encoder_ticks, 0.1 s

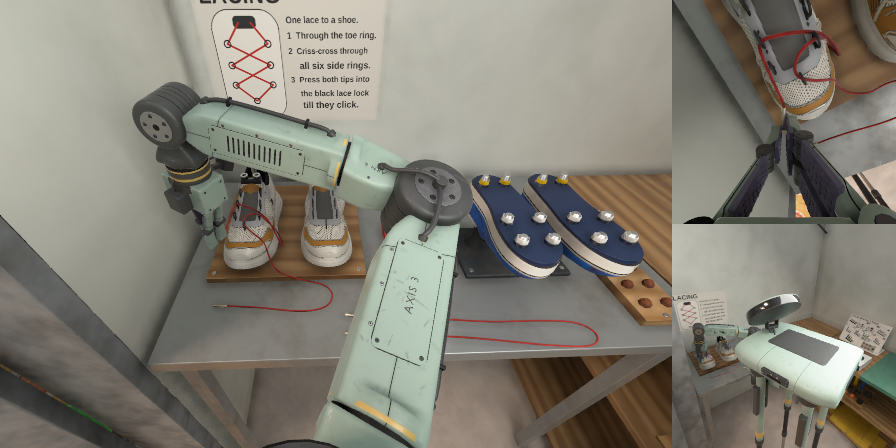R joints 45 101 -74 105 101 -97 -73, 713 82 115, 10 4 -99, -70 -71 -10, 5. Torso joints 599. Base. Head -17 41. Camera 236 -25 517, 72 -22 -66, -29 -96 0
2561,3195,1204,3241,3194,941,1218,5,599,0,0,2048,1853,2518

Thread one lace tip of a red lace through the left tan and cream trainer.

2575,3190,1200,3321,3233,921,1081,0,599,0,0,2048,1854,2518
